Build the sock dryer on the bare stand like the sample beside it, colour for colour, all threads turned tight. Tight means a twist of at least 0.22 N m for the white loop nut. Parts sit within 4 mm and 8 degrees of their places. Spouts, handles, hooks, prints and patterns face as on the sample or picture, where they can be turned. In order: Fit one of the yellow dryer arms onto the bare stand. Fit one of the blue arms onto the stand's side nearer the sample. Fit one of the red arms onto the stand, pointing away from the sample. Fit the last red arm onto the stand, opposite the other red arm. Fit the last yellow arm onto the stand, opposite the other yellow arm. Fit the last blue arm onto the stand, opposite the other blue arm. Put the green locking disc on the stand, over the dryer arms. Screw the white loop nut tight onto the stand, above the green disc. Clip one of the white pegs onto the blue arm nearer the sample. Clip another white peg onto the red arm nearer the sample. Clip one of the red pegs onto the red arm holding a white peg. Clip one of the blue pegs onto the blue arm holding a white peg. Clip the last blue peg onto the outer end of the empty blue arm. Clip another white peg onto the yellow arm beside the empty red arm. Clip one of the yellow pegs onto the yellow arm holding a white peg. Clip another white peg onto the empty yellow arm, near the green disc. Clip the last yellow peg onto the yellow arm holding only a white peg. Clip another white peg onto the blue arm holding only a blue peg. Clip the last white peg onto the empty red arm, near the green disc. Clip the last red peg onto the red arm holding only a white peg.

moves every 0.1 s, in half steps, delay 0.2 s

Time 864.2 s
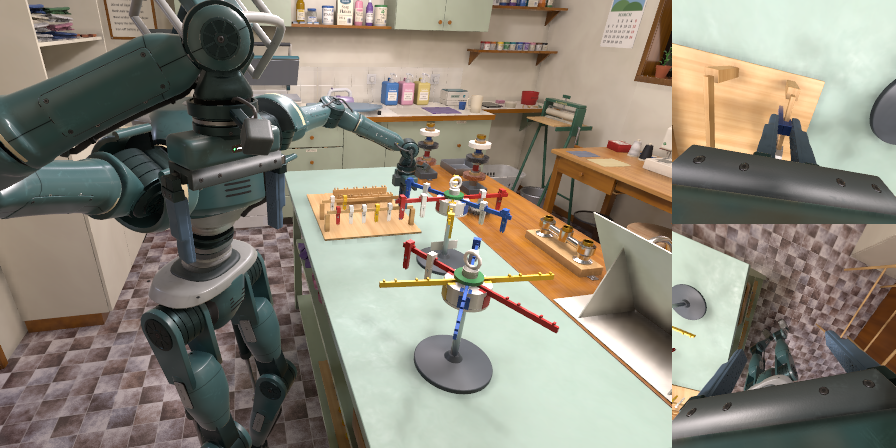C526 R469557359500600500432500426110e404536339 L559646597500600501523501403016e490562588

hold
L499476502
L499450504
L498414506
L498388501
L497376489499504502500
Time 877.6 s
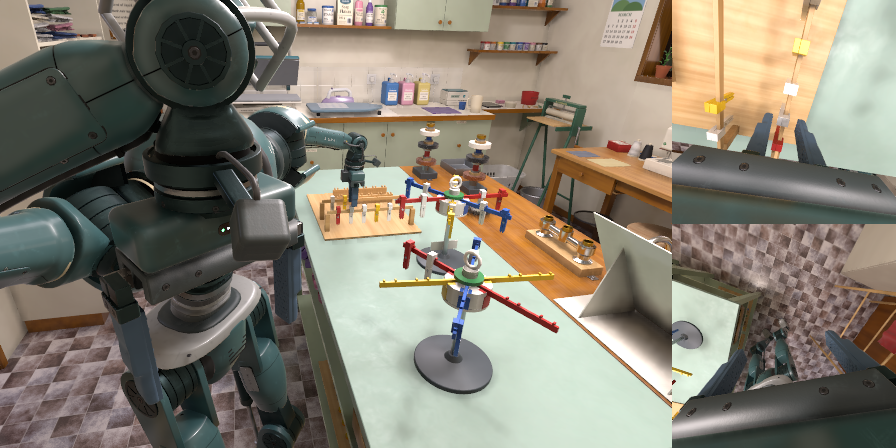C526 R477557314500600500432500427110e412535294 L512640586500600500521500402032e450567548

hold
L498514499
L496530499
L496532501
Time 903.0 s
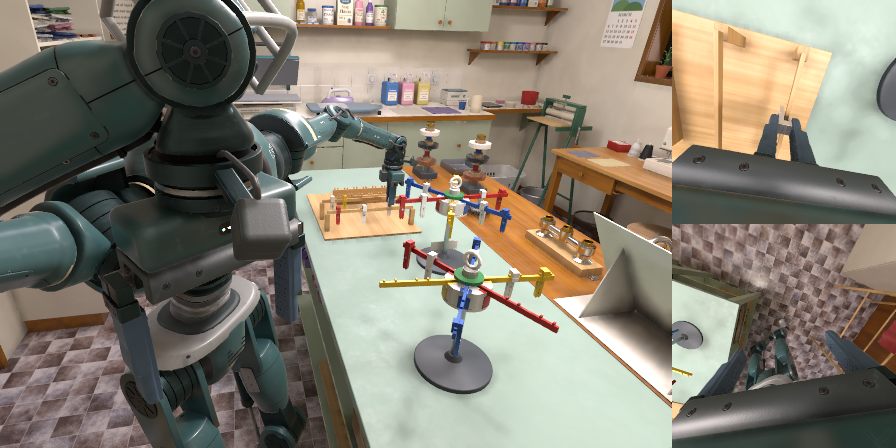C526 R477557314500600500432500427110e413536295 L546637594500600501523500403016e492561547

L503380474500510500500e464490510
L510386451500518500500e467486507
L512390431499526502500
L515392419498532501500
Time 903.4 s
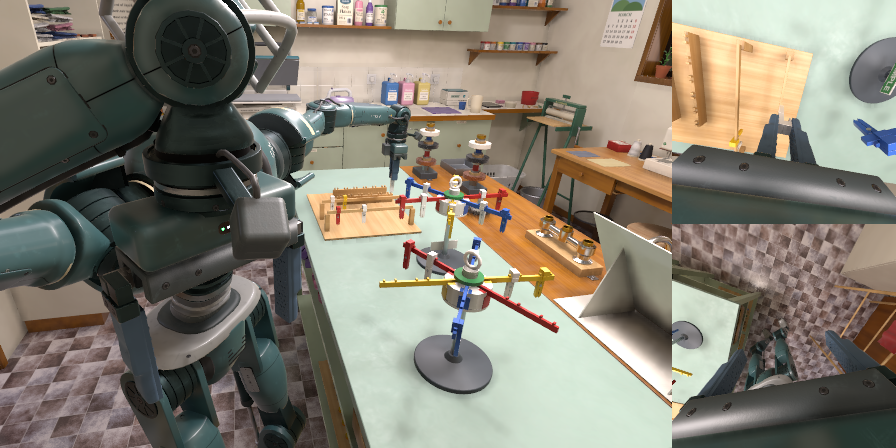C526 R477557314500600500432500427110e413536294 L547612589500600501516501401016e483558549

L516400417498534501500
L517426415499538502500
L517456407499544502500
L520482389498556501500e496492499
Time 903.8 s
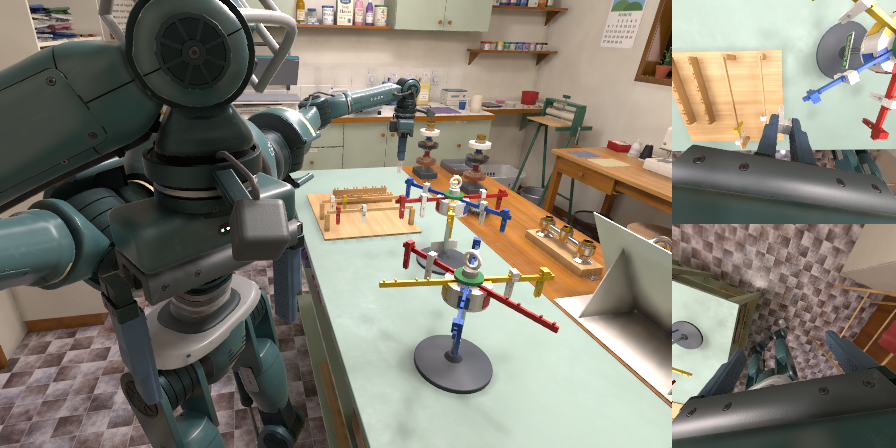C526 R477557314500600500432500427110e413536294 L550591572500600501491501400016e481555549

L521496371498568499500
L520502362498574499500
L518502359498578501500
L516502361498580501500
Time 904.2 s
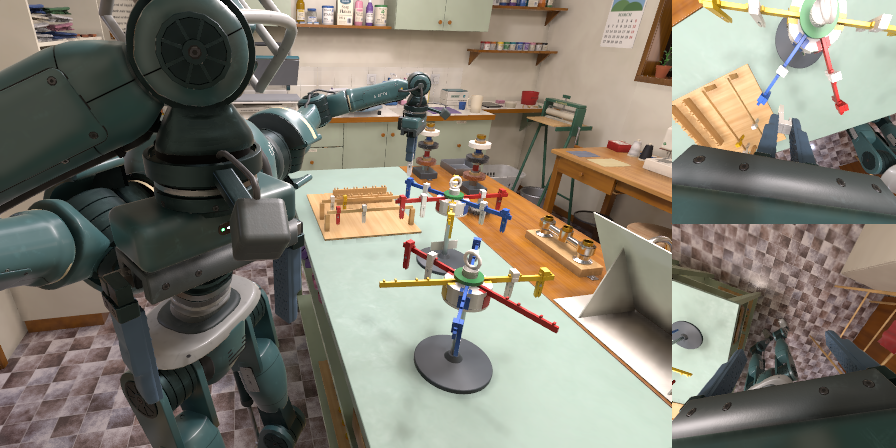C526 R477557314500600500432500427110e413536294 L554589547501600502448502414016e482554549

L512502360498582501500
L508500360498584501500
L503502361498586501500
L499502362498586501500
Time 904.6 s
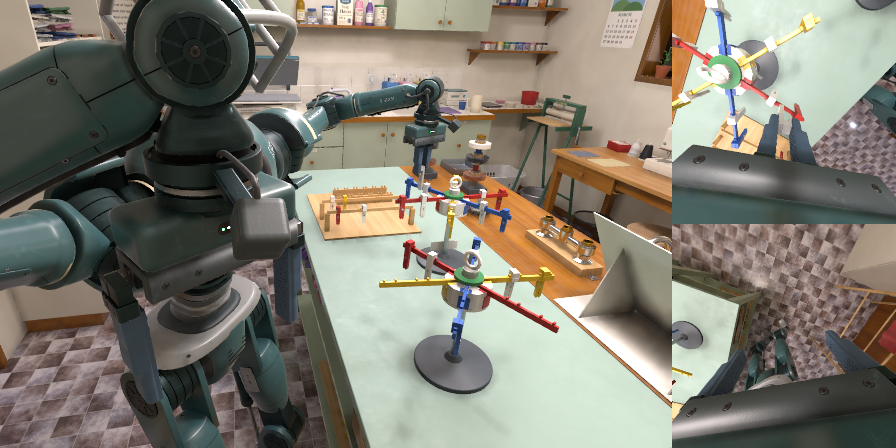C526 R477557314500600500432500427110e413536295 L556589518501600501409501458016e491556547

L495502361498584501500
L492502364498582499500
Re500500500 L488504363498582499500e586516450
L484502364500582500500e590512441
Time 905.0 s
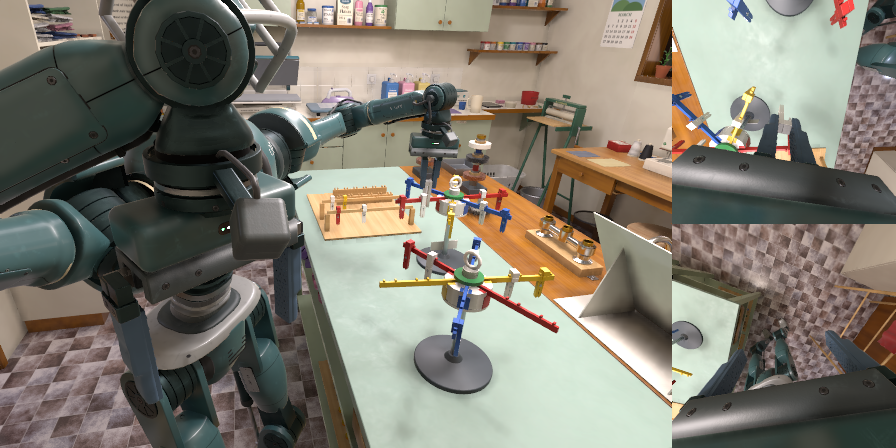C526 R477557314500600500432500427110e413536295 L555589490501600501402500518016e507560540

L482502363500580500500e592510427
L479504365499576502500e588506420
L476504368498572501500e579488415
Re498500499 L472504367498568499500e570468412
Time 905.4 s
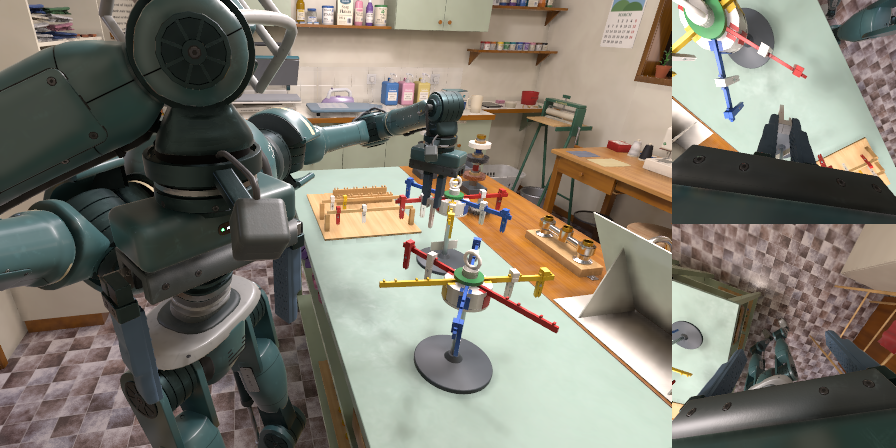C526 R477557314500600500432500427110e413536295 L551590461501600501428500570016e526562525

L472504369498564499500e561460407
L472510375500556500500e554472401
L472516381500550500500e546484395
L478518410498536499500e531502417
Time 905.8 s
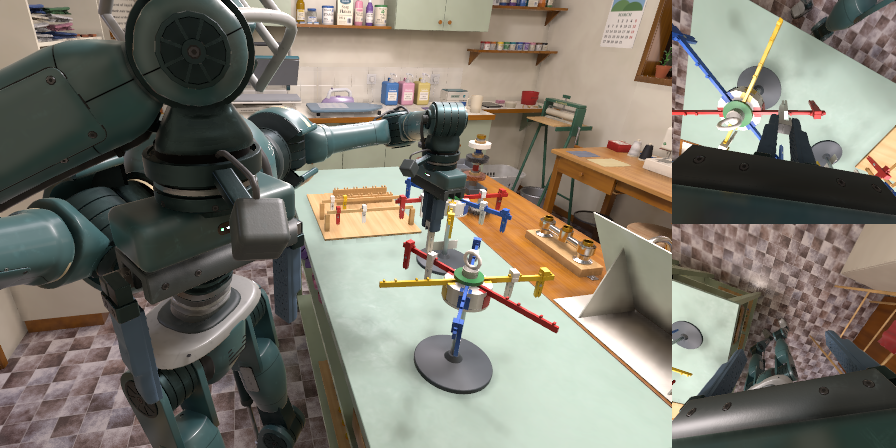C526 R477557314500600500432500427110e412535294 L545591433501600501468500595016e539556504

L486512440498522501500e518504447
L493506473498510501500
hold
hold
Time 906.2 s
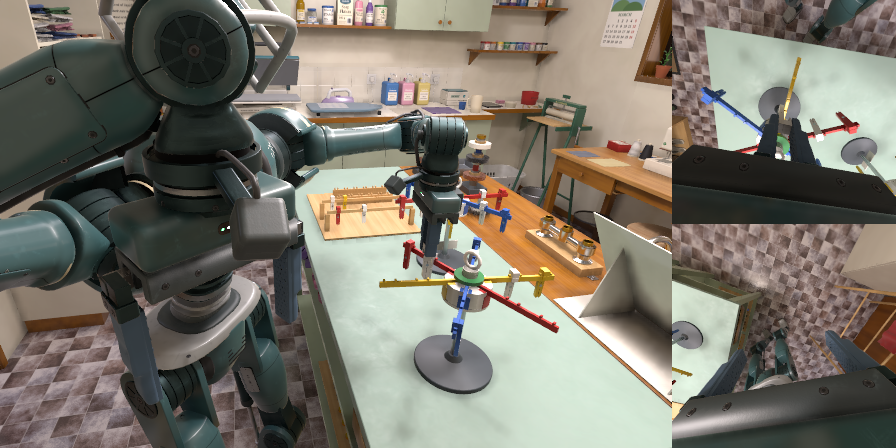C526 R477557314500600500432500427110e413536295 L542594419500600500487500599016e544555492

L502500501
L502504501
L503520503
L503538505
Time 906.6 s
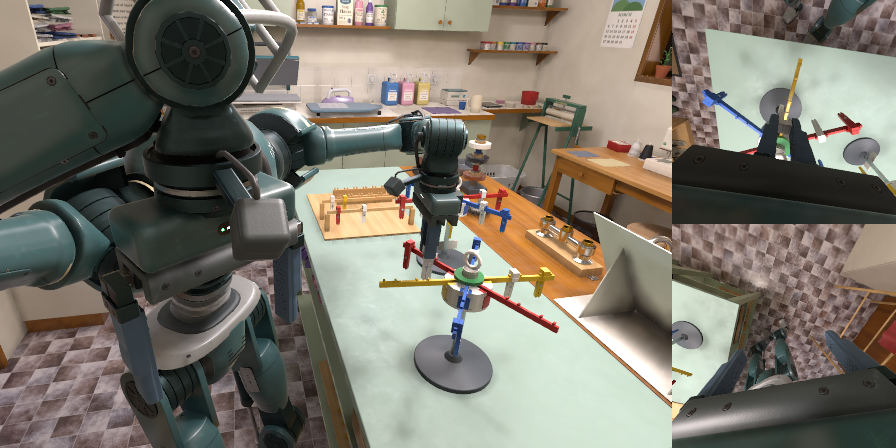C526 R477557314500600500432500427110e413536295 L542594419500600500487500599016e544556492

L502548507
L500550506
L498544506498500499500
L498536506
